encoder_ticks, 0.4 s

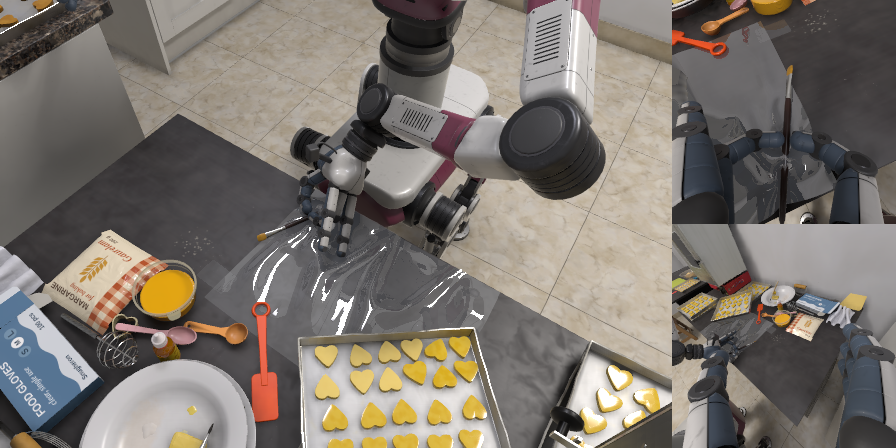R joints 142 107 68 132 -68 -45 75, 508 -318 321, 64 62 -45, 65 -75 -12, 126, tips 0 -75 145, 23 74 147, 0 74 147, -23 74 147. L joints 94 28 55 128 5 78 5, 510 58 7, 70 -20 -68, -43 -88 -19, 5, tips 0 16 127, 23 -93 137, 0 -7 127, -23 -93 137. Torso joints 124. Camera 936 420 755, -48 -34 -81, -58 82 0
3661,3260,2822,3552,1275,1540,2901,126,0,-75,145,23,74,147,0,74,147,-23,74,147,3114,2367,2677,3503,2108,2940,2109,5,0,16,127,23,-93,137,0,-7,127,-23,-93,137,124

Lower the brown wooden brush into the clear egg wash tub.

3661,3260,2822,3552,1275,1540,2902,126,0,-75,145,23,74,147,0,74,147,-23,74,147,3114,2366,2677,3502,2107,2942,2108,0,0,10,126,23,-89,140,0,-3,127,-23,-89,140,124
